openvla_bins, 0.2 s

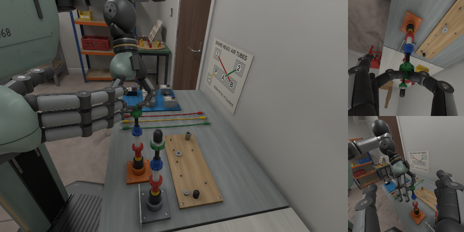R -153 -43 272, 38 -43 82, 90 39 -21, 126, tips 0 -75 145, 23 74 147, 0 74 147, -23 74 147. L -99 -11 445, 12 98 17, 84 -19 51, 3, tips 0 12 125, 23 -79 145, 0 -9 128, -23 -79 145. Base. Camera 503, 9 -82 -56

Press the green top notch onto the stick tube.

128 128 128 128 128 128 255 128 128 128 128 128 128 128 128 128 128 128 128 128 128 128 128 127 129 0 128 128 128 128 128 128 128 128 128 128 128 128 128 128 128
